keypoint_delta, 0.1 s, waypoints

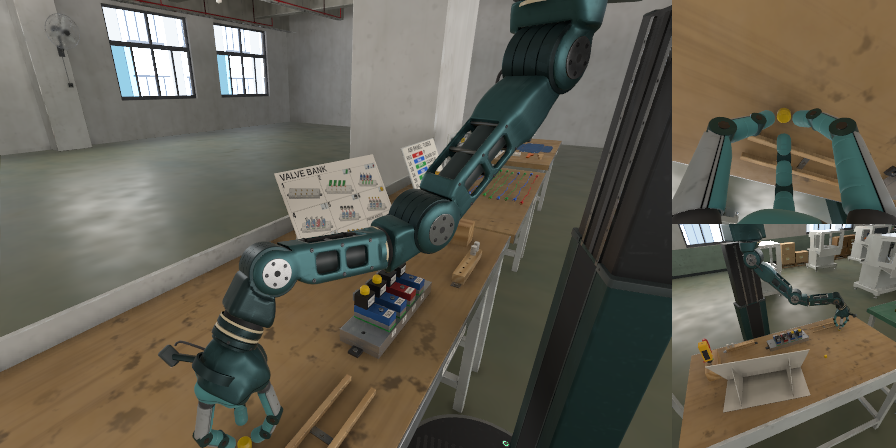R -130 455 336, 1 100 0, 65 -1 76, 26, tips 0 -22 153, 18 11 152, -18 11 152. Base. Camera 493, 0 38 93, 100 -1 0

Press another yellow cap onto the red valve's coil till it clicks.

R501516502494500494505500507t500496500i503502500m496502500 B500500500
